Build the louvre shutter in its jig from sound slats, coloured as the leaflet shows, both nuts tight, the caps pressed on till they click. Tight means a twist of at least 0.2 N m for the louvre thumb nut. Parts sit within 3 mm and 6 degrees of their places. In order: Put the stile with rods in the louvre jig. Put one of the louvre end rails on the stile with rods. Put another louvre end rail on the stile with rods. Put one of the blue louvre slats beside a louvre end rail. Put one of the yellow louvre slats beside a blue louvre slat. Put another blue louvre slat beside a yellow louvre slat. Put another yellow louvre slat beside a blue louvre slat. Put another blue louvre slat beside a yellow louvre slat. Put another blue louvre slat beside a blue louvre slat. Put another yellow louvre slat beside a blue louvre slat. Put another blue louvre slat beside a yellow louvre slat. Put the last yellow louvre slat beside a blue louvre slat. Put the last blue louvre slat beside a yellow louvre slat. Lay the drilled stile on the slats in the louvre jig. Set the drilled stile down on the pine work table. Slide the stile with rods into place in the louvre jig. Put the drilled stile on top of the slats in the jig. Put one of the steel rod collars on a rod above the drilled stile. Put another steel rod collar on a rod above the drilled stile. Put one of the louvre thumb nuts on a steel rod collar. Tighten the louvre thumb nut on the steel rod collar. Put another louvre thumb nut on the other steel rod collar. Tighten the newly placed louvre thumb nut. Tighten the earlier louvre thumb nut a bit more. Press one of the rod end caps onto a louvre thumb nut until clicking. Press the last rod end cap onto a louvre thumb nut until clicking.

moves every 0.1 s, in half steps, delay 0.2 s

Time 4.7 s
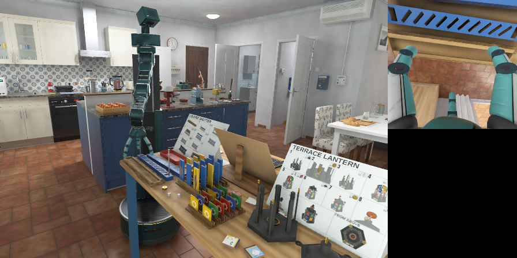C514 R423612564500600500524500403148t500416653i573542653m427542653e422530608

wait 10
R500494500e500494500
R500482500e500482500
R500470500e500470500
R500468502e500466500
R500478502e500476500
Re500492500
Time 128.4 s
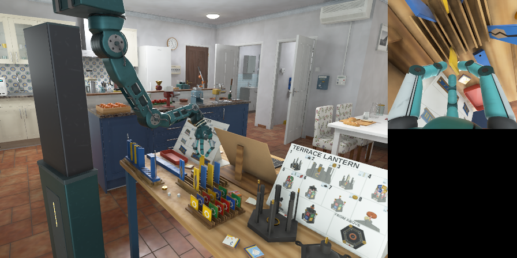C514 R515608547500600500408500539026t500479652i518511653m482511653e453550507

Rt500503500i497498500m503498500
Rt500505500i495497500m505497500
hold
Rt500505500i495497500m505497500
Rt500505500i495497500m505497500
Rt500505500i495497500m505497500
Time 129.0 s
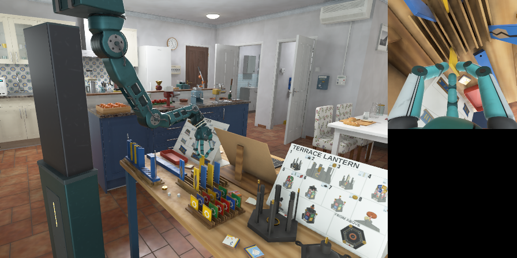C514 R515608547500600500408500539016t500484652i514508653m486508653e453550507

Rt500505500i499499499m501499499
Rt500506500
Rt500502499i495497498m503498499
Rt500503498i490494496m508496497
Rt500506496i485492493m512494495
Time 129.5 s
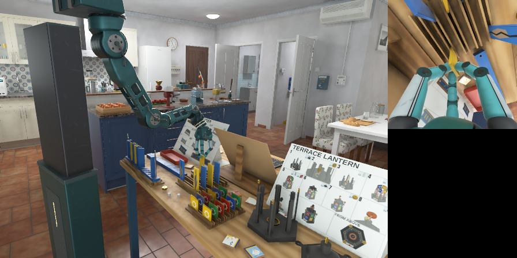C514 R515608547500600500408500539009t500490653i513508654m489506652e453550507

Rt500508495i484491491m512494493
R500498500i485492492
R500490500m510494494
R500480500
R500464500
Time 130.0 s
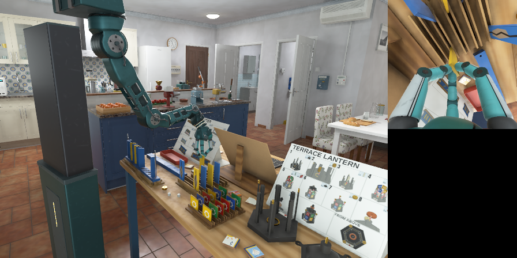C514 R515608547500600500408500539004t500491651i512507654m493504651e453550507

R500452500
R500458502
R500472500
R500486500
hold
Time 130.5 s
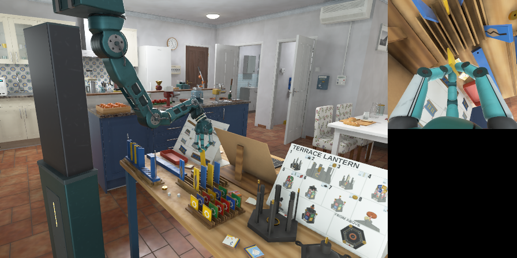C514 R515599547500600500408500539004t500492651i513507654m493504651e453550507

hold
R488500503500498500500
R471500505500492500500
R443500507498484502500
R418498510498478504500
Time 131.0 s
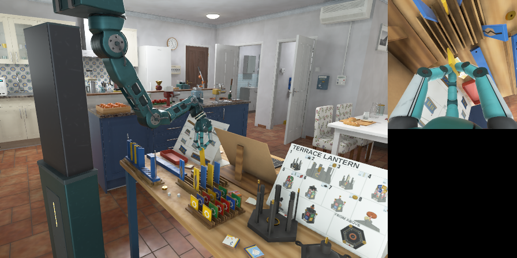C514 R513597547500600500407500537004t500492651i513507654m493504651e452551506

R398498512498474504500
R392498513498472504500
R389500515496470503500
R389500515496470503500
R389500515498470504500
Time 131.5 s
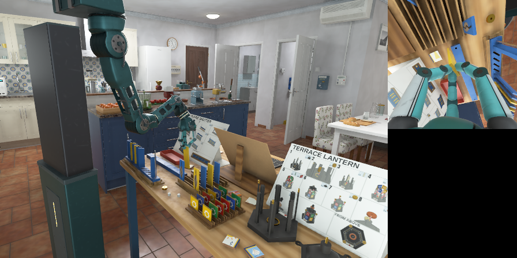C514 R487597550498600497401499514004t500492651i513507654m493504651e438556500

R389498515498470504500
R389498515497470506500
R389498515497470506500
R389500517497470506500
R391500517496470503500
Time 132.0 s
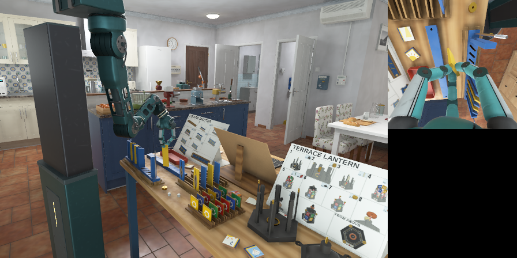C514 R458596554497600493401496487004t500492651i513507654m493504651e428559494

R395500516496472503500
R408504513498476504500
R441516509500484504500
R475524505500492504500
R496518502
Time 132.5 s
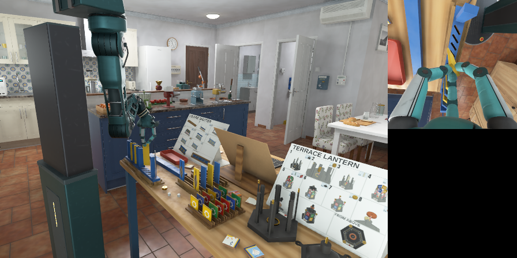C514 R434598557498599490406494465004t500492651i513507654m493504651e423559494

hold
hold
hold
R498504500
R496510498
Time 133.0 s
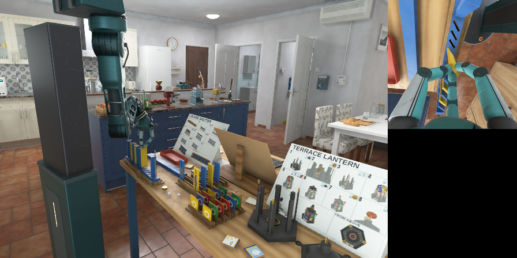C514 R433600558496599490407493464004t500492651i513507654m493504651e423559494

R498516498
R500518500
R500514502
R500510500
R500506500
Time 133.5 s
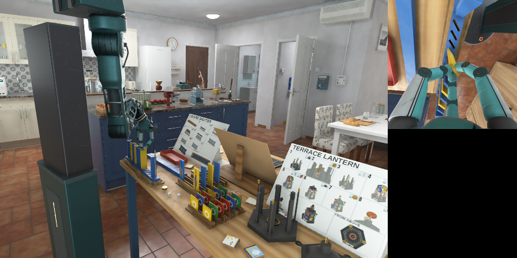C514 R433604557496599490407493464004t500492651i513507654m493504651e423559493

hold
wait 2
R500500498t500504498i487492492m508496495
R498500496t500499499i493496495m502499498
R499500494t500494501i499500498m495503500
R499496494t500492502i502501499m492504501
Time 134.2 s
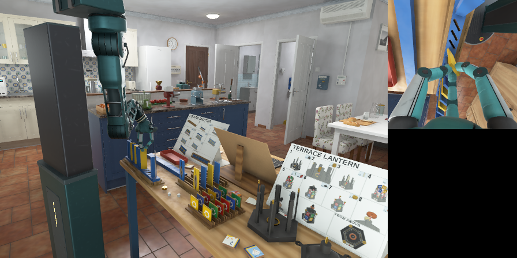C514 R433605557496599490407493464004t500491651i513507654m493504651e423559492

R498486496502498498500t500492502m492505502
R500474498504494498500t500495501i501501499m494504502
R504450498508488497500t500499501m498501501
R513432493512486497500t500498500i503501500m498501500
R542438485512494497500t500497500i504502501m497502500
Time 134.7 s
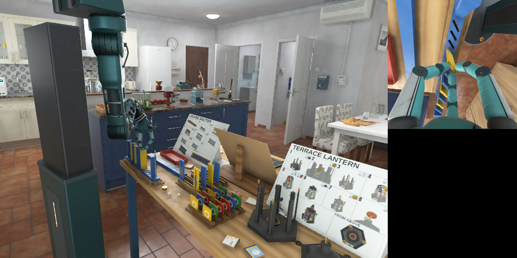C514 R433600556497600492408495461019t500482653i515508652m484509653e423560490

R574456475508508497500i503502500
R593478467504518498500i502501500m498501500
R599494468500522498500
R601502468498526498500
R601502466498526498500
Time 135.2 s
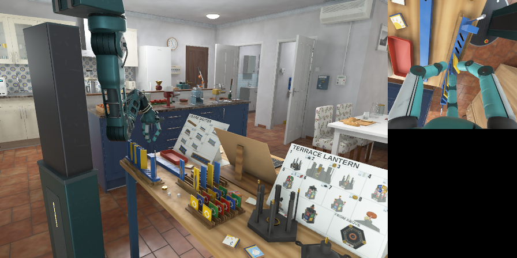C514 R448589551499600500407499464025t500479653i518510652m482511653e425560486

R601502466500526498500
R601502466500526498500
R603502468500526500500
R603502466498526500500
R603500468498528498500
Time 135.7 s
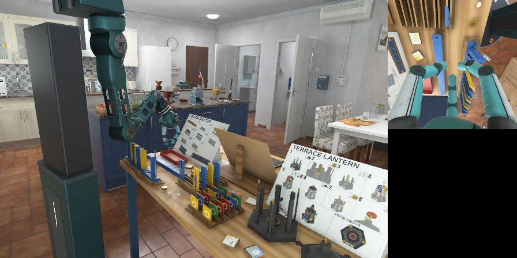C514 R475589542499600500401500487026t500479653i518511652m481511653e430560488

R601500468498526498500
R601500468500526498500
R603502466500526498500
R601502466500526498500
R601500466498526498500
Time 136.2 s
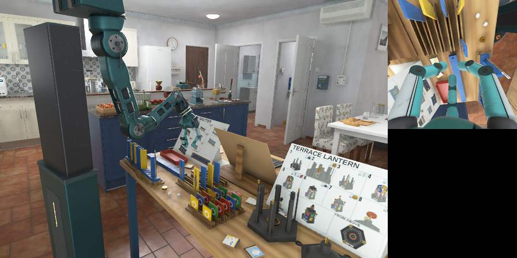C514 R502589533499600500401499511026t500479653i518511652m481511653e442557494

R601500468498526498500
R598504469500526498500
R584520472500522498500
R563536477500516498500
R536540488500510498500
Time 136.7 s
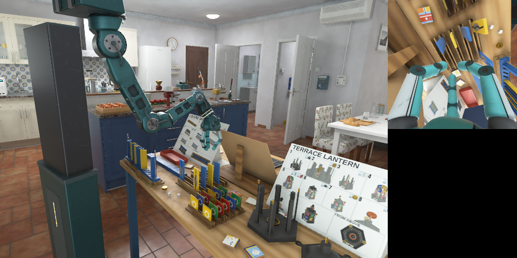C514 R528590524499600500406499534026t500479653i518511652m481511653e459551497

R512532497
R500518502
hold
hold
R500500500
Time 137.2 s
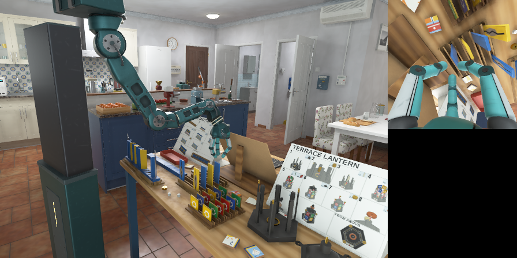C514 R534598522500600500408500539026t500479653i518511652m481511653e461549497

R500502500
R500510500
R498520500
R498534500
R498542498
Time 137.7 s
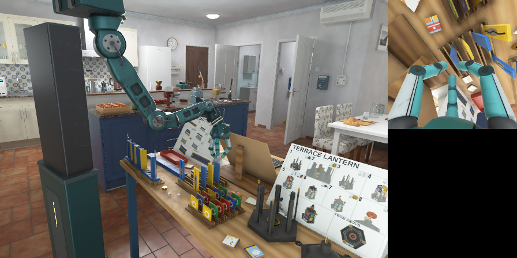C514 R534599522500600500408500539026t500479653i518511652m481511653e461550497

R498538498
R500526500
R500514500
hold
hold
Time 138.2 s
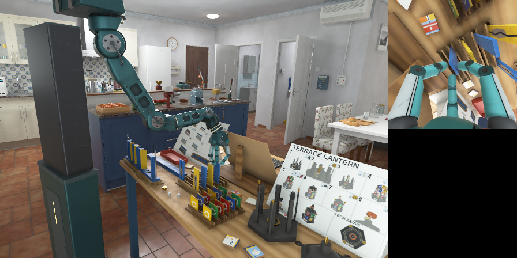C514 R534608522500600500408500539026t500479653i518511652m481511653e460550497

Rt500504500i498499500m503498500
Rt500506500i496498500m505497500
Rt500506500
Rt500506500i496497500m505497500
Rt500506500i496497500m505497500
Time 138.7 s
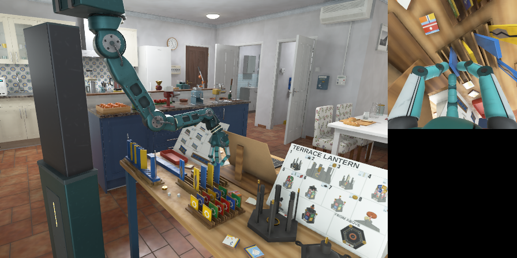C514 R534608522500600500408500539017t500484653i516509652m485509653e460550497

Rt500506500i496497500m505497500
Ri499500500m505497500
Rt500500499m506497499
Rm506496499
Rt500505498i493496497m504498497
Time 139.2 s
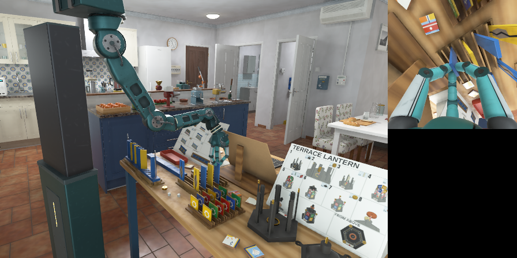C514 R534608522500600500408500539008t500490653i514508653m491505654e460550497

Rt500509497i489494495m508496495
Rt500511495i486492492m511494492
R500498500
R500490500
R500480500
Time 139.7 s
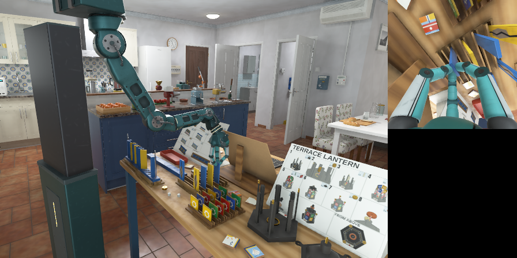C514 R534608522500600500408500539003t500493652i513508653m494504652e460550497

R500464500
R500452500
R500456502
R500472500
R500486500
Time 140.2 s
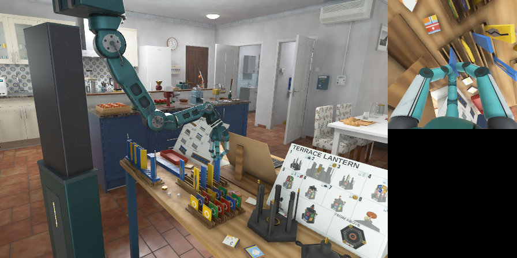C514 R534599522500600500408500539003t500493652i513508653m494504652e460550497

hold
hold
hold
R489500505498498500500
R473500509498494500500
R448500516500488500500
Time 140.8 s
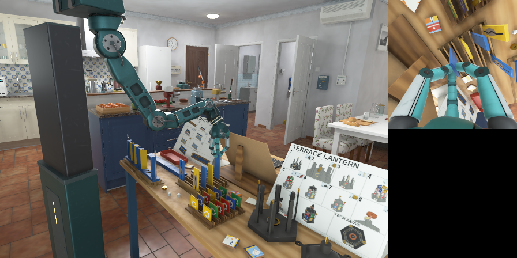C514 R534597522500600500408500539003t500493652i513508653m494504652e460550497

R427498521500484500500
R408498527500480500500
R402498531500476500500
R397500532498476502500
R397500532498476502500
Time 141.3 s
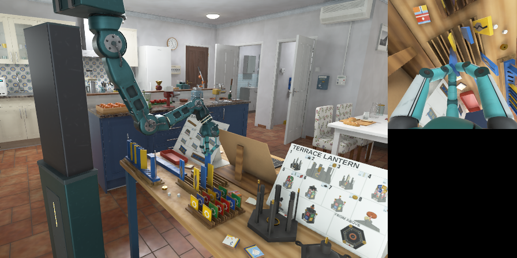C514 R517597527501600500404501527003t500493652i513508653m494504652e446556494

R400500530500476502500
R398500530500476502500
R397500532500476502500
R397500532500476502500
R399500532500476502500
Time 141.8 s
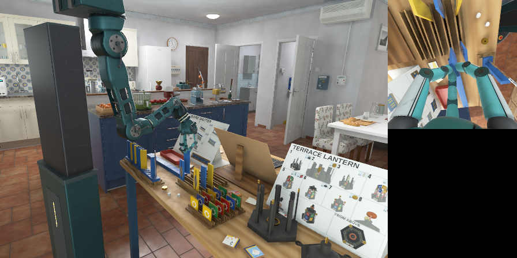C514 R490597536501600498400501504003t500493652i513508653m494504652e431560487

R399500532500476502500
R397498532500476502500
R397498532500476502500
R397500532500476504500
R399500532500476504500
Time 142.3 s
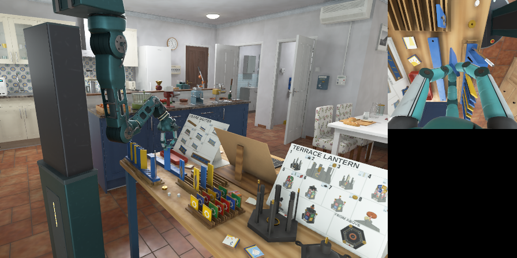C514 R463596544502600498402501482003t500493652i513508653m494504652e425561482

R406502531498478502500
R420506527498482502500
R449516518500488502500
R479522508
R496516502
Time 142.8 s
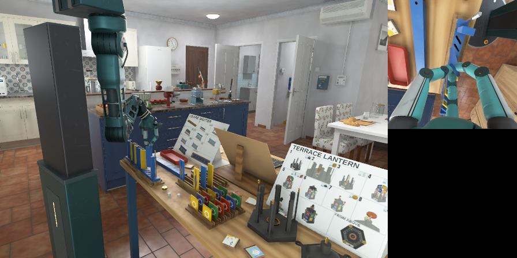C514 R439597551502600496407500464003t500493652i513508653m494504652e423560484

R500506500
hold
hold
R498506502
R498512502
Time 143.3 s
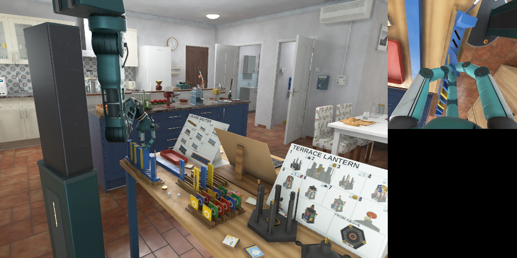C514 R438600551501600497407500463003t500493652i513508653m494504652e423561483

R498516500
R500516498
R500514498
R500512500
hold
